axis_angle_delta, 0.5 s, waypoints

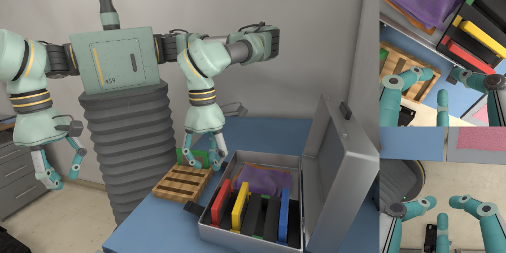R 493 -155 976, -1 0 -100, 36 -93 0, 22, tips 0 -19 146, 16 10 147, -17 9 147. L 499 166 929, 3 0 -100, 93 36 3, 34, tips 0 25 146, 22 -13 146, -22 -13 147. Base. Camera 943 16 1204, -91 23 -35, 29 95 -11

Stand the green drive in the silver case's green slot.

right position: 0.0 0.0 0.0; rotation: 0.01 0.01 1.00 35.7; thumb: 0.0 -0.1 0.0; index: 0.0 0.0 0.0; middle: -0.1 0.1 0.0
left position: -10.4 0.3 -0.2; rotation: 0.02 0.02 -1.00 38.5; gripper: 3.4; thumb: 0.0 0.0 0.0; index: -0.1 0.0 0.0; middle: 0.1 0.0 0.0
base: 0.0 0.0 0.0
